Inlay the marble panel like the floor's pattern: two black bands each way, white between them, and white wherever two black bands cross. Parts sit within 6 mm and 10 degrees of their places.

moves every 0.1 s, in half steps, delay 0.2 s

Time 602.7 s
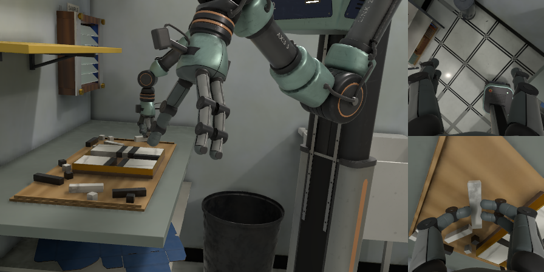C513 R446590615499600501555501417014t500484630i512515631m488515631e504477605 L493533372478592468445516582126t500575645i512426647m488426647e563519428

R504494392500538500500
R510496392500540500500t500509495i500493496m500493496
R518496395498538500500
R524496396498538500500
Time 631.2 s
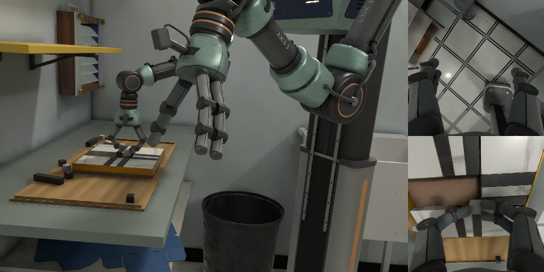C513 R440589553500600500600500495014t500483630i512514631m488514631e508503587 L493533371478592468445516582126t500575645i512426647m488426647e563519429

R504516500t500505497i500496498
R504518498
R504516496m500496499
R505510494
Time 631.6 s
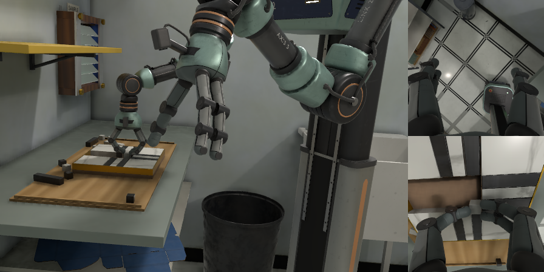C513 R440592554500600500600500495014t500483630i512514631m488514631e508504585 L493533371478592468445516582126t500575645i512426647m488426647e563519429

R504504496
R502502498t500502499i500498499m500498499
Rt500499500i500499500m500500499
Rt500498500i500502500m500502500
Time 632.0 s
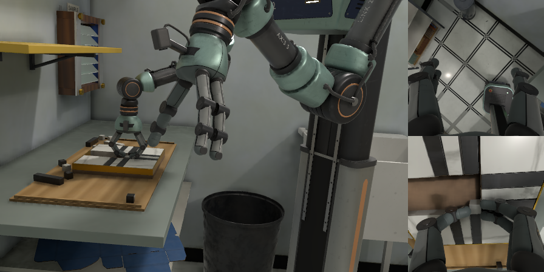C513 R441594553500600500600500495014t500483630i512514631m488514631e509506583 L493533371478592468445516582126t500575645i512426647m488426647e563519429

Rt500497500i500503500m500503500
Rt500496500i500505500m500505500
Ri500505500m500505500
Rt500498500m500504500
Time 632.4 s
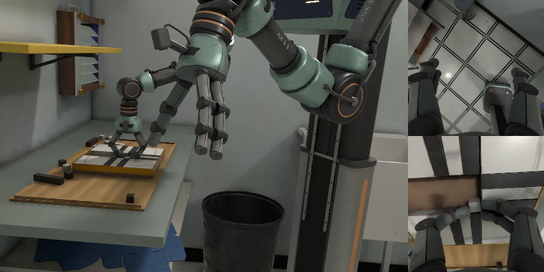C513 R441595553500600500600500495018t500481630i512516631m488516631e509507583 L493533371478592468445516582126t500575645i512426647m488426647e563519429

Ri500502500
Rm500501500
hold
R504494496
R505486489
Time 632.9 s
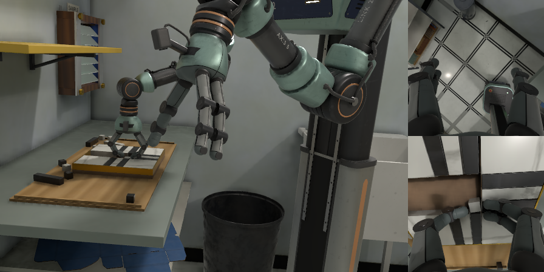C513 R441595553500600500600500495024t500478630i512520630m488520631e509507583 L493533371478592468445516582126t500575645i512426647m488426647e563519429

R510480467
R517476438500498500500
R522480412t500501500
R523490400
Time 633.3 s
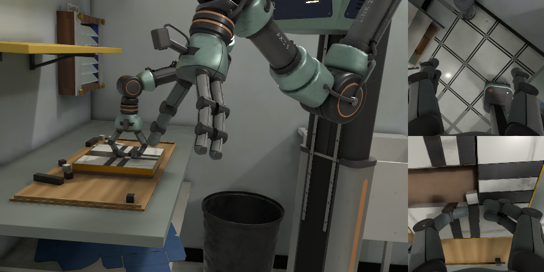C513 R442592548500600500600500496024t500478630i512520631m488520631e509507583 L493533372478592468445516582126t500575645i512426647m488426647e563519429

R524496394500498500500
R524498394
R524496396500498500500
R526496392500496500500
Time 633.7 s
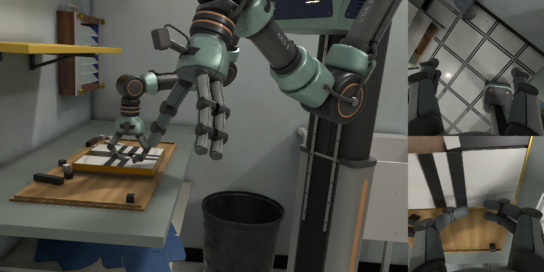C513 R447590526500600500600500497024t500479630i512520631m488520631e514517569 L493533371478592468445516582126t500575645i512426647m488426647e563519429

R526498396
R526500396500498500500
R526506394
R523514400500498502500
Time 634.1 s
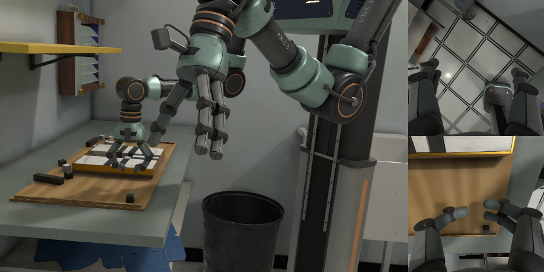C513 R452590503500600500600500499024t500479630i512520631m488520631e519524547 L493533371478592468445516582126t500575645i512426647m488426647e563519429

R520518416
R515520439
R509514471500500500500
R505504491
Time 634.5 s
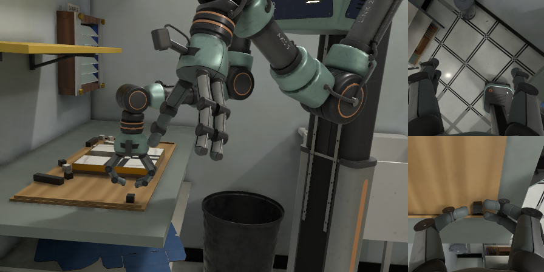C513 R457594482500600500600500500024t500479630i512520631m488520631e523524527 L493533371478592468445516582126t500575645i512426647m488426647e563519429

hold
hold
R502500500
hold
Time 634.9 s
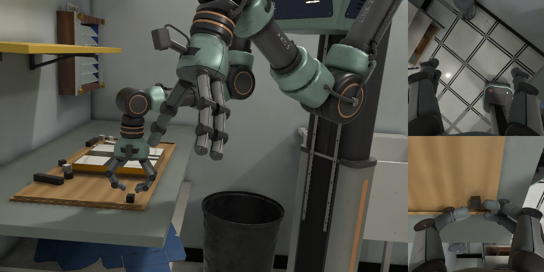C513 R457595480500600500600500500024t500479630i512520631m488520631e523524523 L493533371478592468445516582126t500575645i512426647m488426647e563519429

hold
hold
R502498502
R500498504
hold
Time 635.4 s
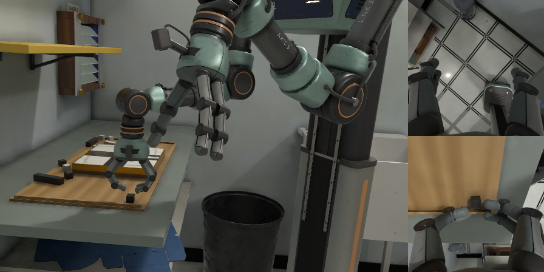C513 R457595480500600500600500500024t500479630i512520631m488520631e523524523 L493533371478592468445516582126t500575645i512426647m488426647e563519429

hold
hold
R502508502500498500500
R502516502
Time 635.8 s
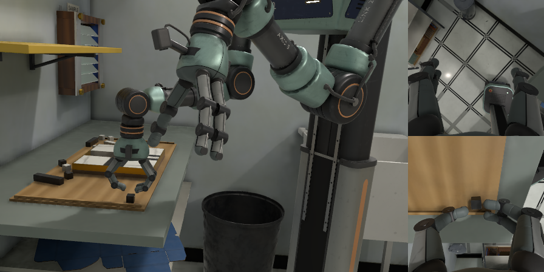C513 R457595480500600500600500500024t500479630i512520631m488520631e523524523 L493533371478592468445516582126t500575645i512426647m488426647e563519429

R502516502500498500500
R500514500
R502508500
hold
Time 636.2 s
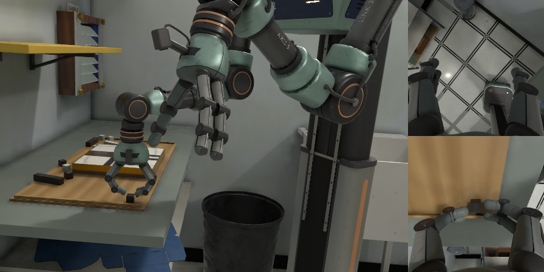C513 R457599480500600500600500502024t500479630i512520631m488520631e522524523 L493533371478592468445516582126t500575645i512426647m488426647e563519429

R502498502
Rt500504500i500496500m500496500
Rt500505500i500495500m500495500
Ri500495500m500495500
Rt500503500i500495500m500495500
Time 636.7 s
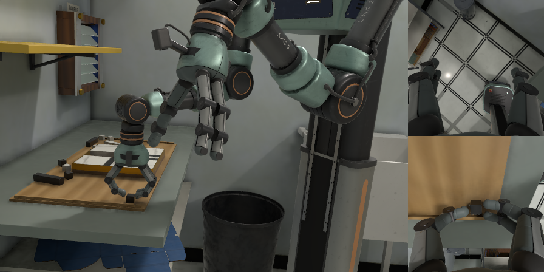C513 R457599480500600500600500502022t500480630i512519631m488519631e522524523 L493533371478592468445516582126t500575645i512426647m488426647e563519429

Rt500498500i500495500m500499500
Rt500500498i500499499m500499499
R502498500t500503497i500499498m500498498
R502486500
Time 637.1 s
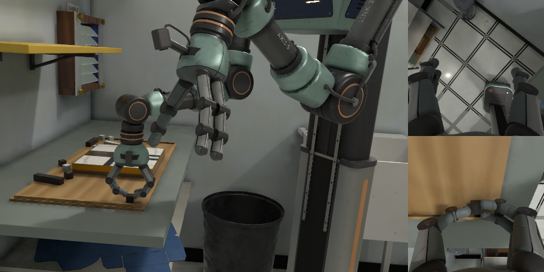C513 R457599480500600500600500502015t500482630i512514631m488515631e522524523 L493533371478592468445516582126t500575645i512426647m488426647e563519429

R500472502t500504499i500498499m500497499
R498458516i500497499
R492450533t500504499i500496499m500496499
R483452560500502500500t500505498
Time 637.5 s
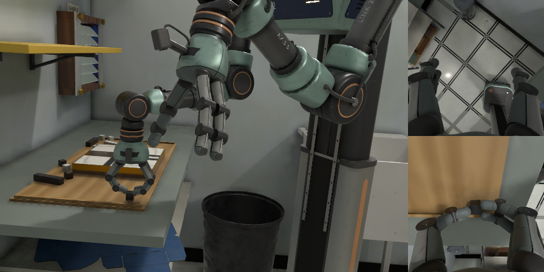C513 R457596480500600500600500502014t500483629i512515630m488515630e523524523 L493533371478592468445516582126t500575645i512426647m488426647e563519429

R476462584t500506497i500495498m500495498
R473478600m500494498
R470490603500502500500
R470498605500504500500
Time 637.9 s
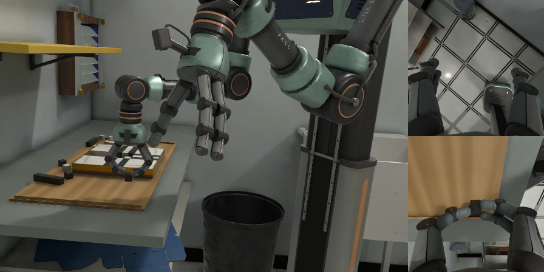C513 R453587492500600500600500501014t500483630i512514631m488514631e521525535 L493533371478592468445516582126t500575645i512426647m488426647e563519429

R470498605500504500500
R472498604500504500500
R470498605
R470498603500502500500
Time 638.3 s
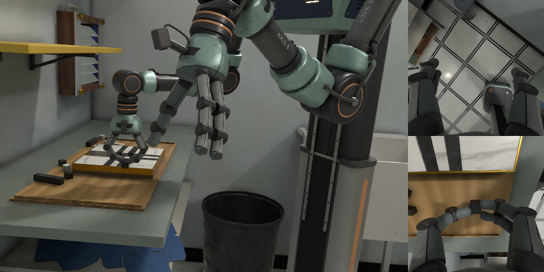C513 R446586515500600500600500499014t500483630i512514631m488514631e514521557 L493533371478592468445516582126t500575645i512426647m488426647e563519429

R472500604500502500500
R473504598500502500500
R476510592
R482510568500502502500t500507496i500494497m500494496
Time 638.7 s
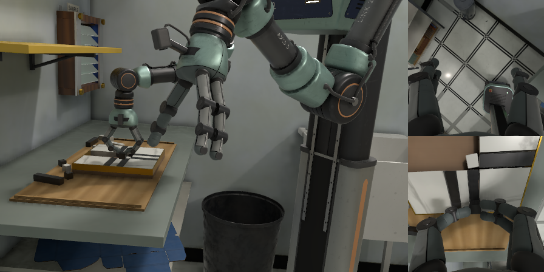C513 R439586538500600500600500497014t500483630i512514631m488514631e508511576 L493533371478592468445516582126t500575645i512426647m488426647e563519429

R489508543
R496504520
R502500504502500500500
hold
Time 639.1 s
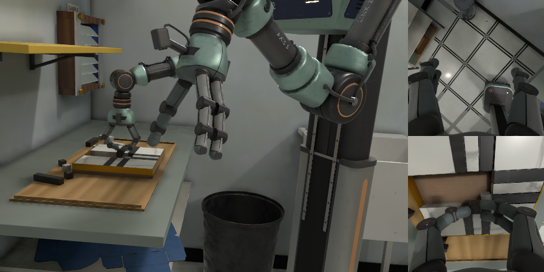C513 R435589553500600499600500495014t500483630i512514631m488514631e504505583 L493533372478592468445516582126t500575645i512426647m488426647e563519429

R502496498
hold
hold
R504496498
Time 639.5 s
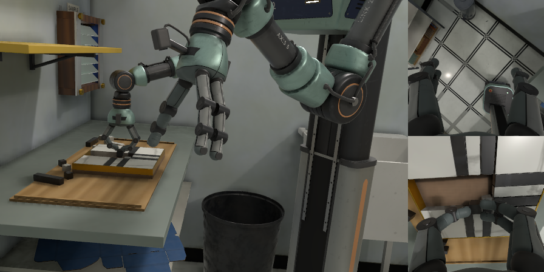C513 R434589554500600500600500495014t500483630i512514631m488514631e504505583 L493533371478592468445516582126t500575645i512426647m488426647e563519429

hold
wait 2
R502502498t500506497i500495498m500494497
R502506498
R502512500t500505497i500496498m500495497
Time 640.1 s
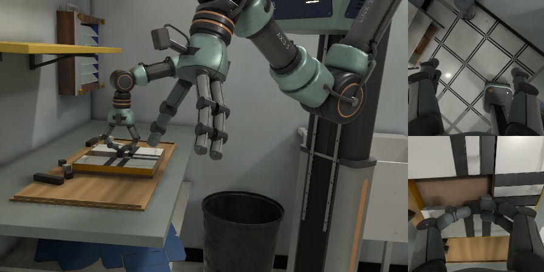C513 R435589554500600500600500495014t500483630i512514631m488514631e504505583 L493533371478592468445516582126t500575645i512426647m488426647e563519429

R502516500
R506518497t500505498
R509514495
R509508495m500496498
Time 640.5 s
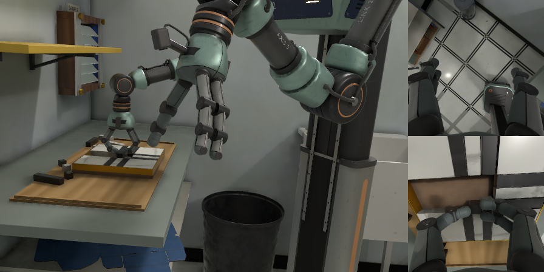C513 R435592554500600500600500495014t500483630i512514631m488514630e504506581 L493533371478592468445516582126t500575645i512426647m488426647e563519429

R506504497t500504498i500498499m500497498
Rt500501499i500499500m500499500
Rt500499500i500501500m500501500
Rt500498500i500503500m500503500
